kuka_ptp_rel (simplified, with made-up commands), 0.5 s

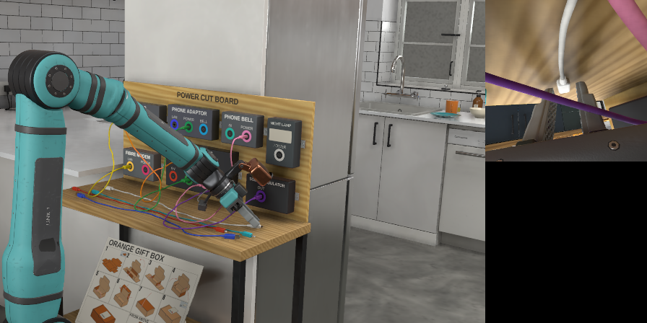R joints -6 -1 124 -57 39 90, 697 -53 19, 52 -48 -71, 68 73 1, 24. Camera -526 -1259 545, 68 70 -20, 72 -69 4

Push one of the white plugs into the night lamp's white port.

PTP_REL {A1 0.03, A2 0.05, A3 0.09, A4 -0.14, A5 -0.09, A6 0.16}
GRIP(0.2)
